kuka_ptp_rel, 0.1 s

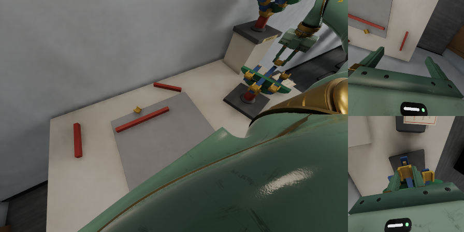R joints 110 94 -101 52 -129 112 2, 257 -768 225, -1 1 -100, -99 -16 0, 31. L joints 140 41 -114 90 162 -120 85, 470 249 440, 0 0 -100, 0 100 0, 110. Torso joints 353. Base. Head -34 59. Camera 117 -39 574, 43 -29 -85, -57 -82 0

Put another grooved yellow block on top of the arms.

R: PTP_REL {A1 -0.53, A2 -1.02, A3 -0.59, A4 -2.08, A5 1.22, A6 -0.97, A7 -0.37}
R: GRIP(0.0)
L: PTP_REL {A1 0.04, A2 0.08, A3 0.00, A4 0.08, A5 0.00, A6 0.00, A7 0.01}
